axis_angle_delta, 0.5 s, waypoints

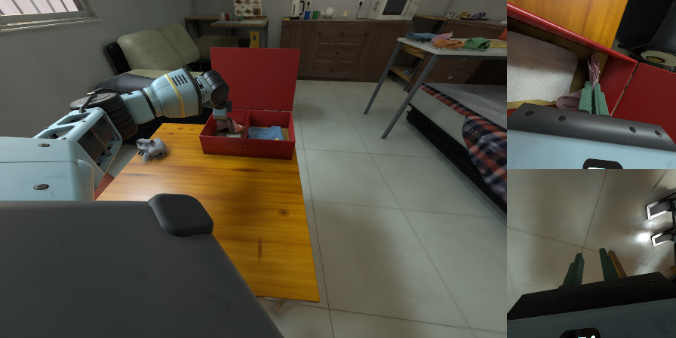R 427 -269 486, 2 7 -100, -96 27 0, 30. L 602 680 639, 31 44 -84, 54 65 54, 3. Base. Head 50 45. Camera 259 62 1015, 45 54 -71, 77 -64 0

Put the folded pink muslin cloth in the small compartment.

left position: -1.1 -1.5 -1.0; rotation: 0.02 0.01 1.00 2.5; gripper: 0.1
base: 0.0 0.0 0.0
